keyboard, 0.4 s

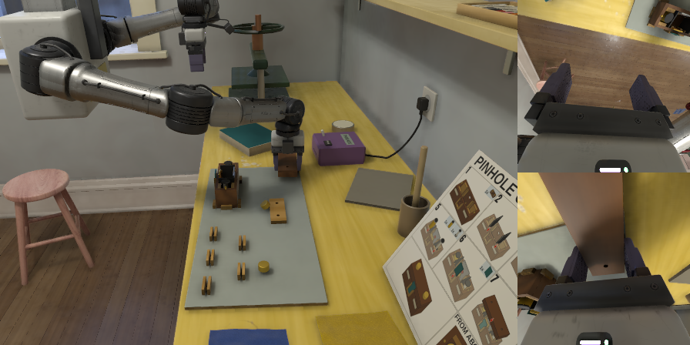R 70 570 1160, 0 100 0, 100 0 -4, 57. L -189 286 1284, 0 100 0, 6 0 -100, 94. Base. Camera 607, -1 46 89, 100 3 0

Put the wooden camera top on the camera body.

R> a28 r65 s24 x10
